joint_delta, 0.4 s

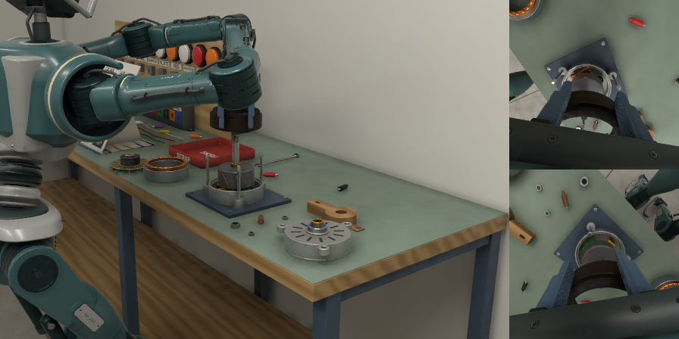R joints 106 58 -86 115 105 -104 4, 387 -245 1064, -2 -3 -100, -82 57 0, 57. L joints 104 -15 -86 53 99 -99 -57, 465 -136 1066, 3 2 -100, 80 -59 1, 56. Torso joints 381. Base. Camera -466 -1493 1412, 56 77 -29, 81 -59 0

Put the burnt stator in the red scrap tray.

R506486507497501513514499 L501495511508514506520499 B500506500
